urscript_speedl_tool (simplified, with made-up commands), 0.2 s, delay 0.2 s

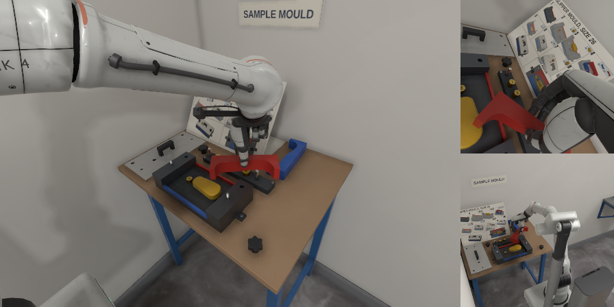R 14 399 526, 0 100 -1, -1 1 100, 22, tips 21 43 176, 34 86 178, 9 85 178, -14 61 79, -31 59 72. Base. Camera 525, -4 59 81, 100 6 0

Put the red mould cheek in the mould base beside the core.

speedl(in_tool([0.113, 0.003, -0.004, 0.01, 0.01, 0.70]), a=5)
rq_move(243)
set_thumb([0.000, 0.000, 0.000])
set_index([0.000, 0.000, 0.000])
set_middle([0.000, 0.000, 0.000])
set_ring([0.000, 0.000, 0.000])
set_little([0.000, 0.000, 0.000])
set_base([0.000, 0.000, 0.00])
